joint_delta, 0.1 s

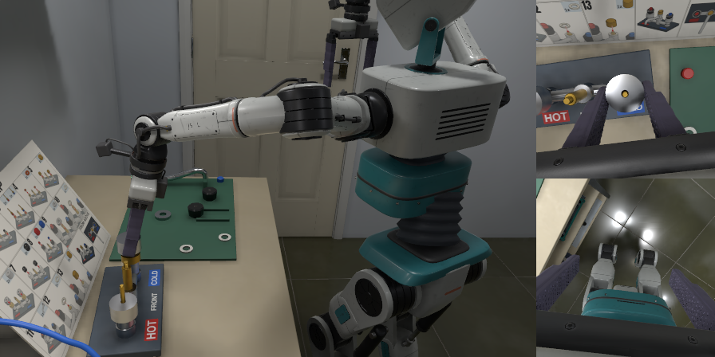R joints 132 6 -86 90 -47 97 -92, 302 40 361, 0 0 -100, 0 -100 0, 128. L joints 61 132 -83 100 98 -61 40, 133 719 116, 8 23 -97, 94 -34 0, 48. Torso joints 333. Base. Camera -692 910 685, 76 -48 -45, -51 -86 6

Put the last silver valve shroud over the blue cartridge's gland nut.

R500499500499500500500500 L502492483498493517505495
